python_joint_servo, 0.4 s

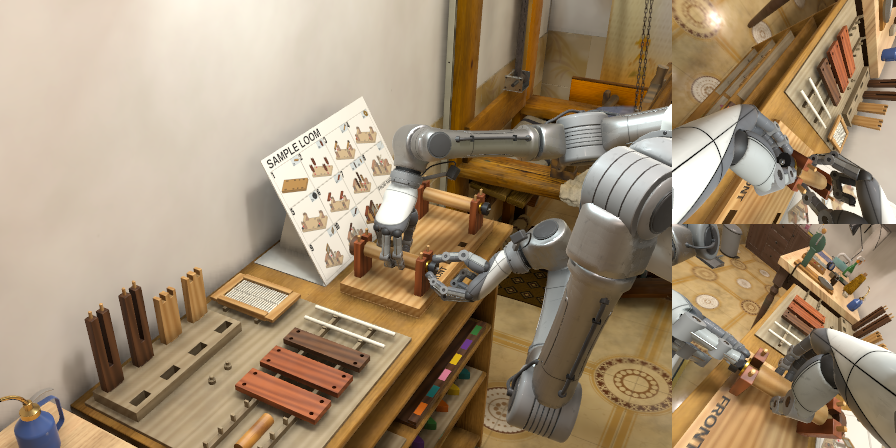R joints 67 -1 -57 69 78 -74 -41, 553 237 846, 2 -8 -100, -39 92 -8, 26, tips 14 25 134, 26 68 135, 7 68 134, -11 46 60. L joints 4 13 -52 113 -51 -107 -136, 482 205 844, 92 38 0, 21 -49 85, 19, tips 16 -33 133, 24 -66 134, 5 -70 135, -11 -47 60. Torso joints 708. Base. Camera -424 1068 1678, 71 -49 -51, -58 -82 -2
right.servo_j([1.174, -0.016, -1.003, 1.208, 1.367, -1.297, -0.713])
right.gripper.move(0.026)
right.move_thumb(0.014, 0.025, 0.134)
right.move_index(0.026, 0.068, 0.135)
right.move_middle(0.007, 0.068, 0.134)
right.move_ring(-0.011, 0.046, 0.060)
left.servo_j([0.064, 0.229, -0.913, 1.979, -0.883, -1.863, -2.367])
left.gripper.move(0.019)
left.move_thumb(0.016, -0.033, 0.133)
left.move_index(0.024, -0.066, 0.134)
left.move_middle(0.005, -0.070, 0.135)
left.move_ring(-0.011, -0.047, 0.060)
torso.move(0.708)
base.move(0.000, 0.000, 0.000)

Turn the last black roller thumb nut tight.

right.servo_j([1.176, -0.018, -1.006, 1.205, 1.365, -1.298, -0.712])
right.gripper.move(0.011)
right.move_thumb(0.009, 0.049, 0.127)
right.move_index(0.025, 0.059, 0.132)
right.move_middle(0.006, 0.059, 0.131)
left.servo_j([0.072, 0.221, -0.917, 1.937, -0.923, -1.886, -2.446])
left.gripper.move(0.003)
left.move_thumb(0.015, -0.062, 0.121)
left.move_index(0.024, -0.056, 0.131)
left.move_middle(0.006, -0.054, 0.128)
